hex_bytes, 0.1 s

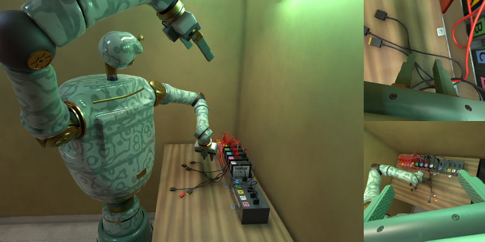R 47 8 633, 53 69 49, 44 27 -86, 110. L 132 576 985, 19 88 43, 92 -1 -38, 32. Base. Camera 700, -1 34 94, 100 2 0

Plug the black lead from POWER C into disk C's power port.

80080080080080080000087A789872867845747B62800800800
